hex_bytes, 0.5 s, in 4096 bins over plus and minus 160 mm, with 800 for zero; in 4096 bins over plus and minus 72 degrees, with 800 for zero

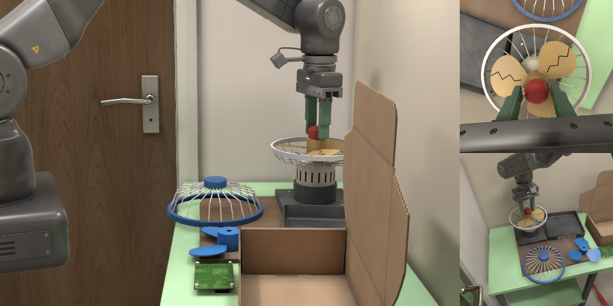R 177 243 1246, 0 100 0, -35 0 94, 43. Camera 416, 0 23 97, 100 0 0

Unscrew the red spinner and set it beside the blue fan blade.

8038047FC7F9805E4D9C0
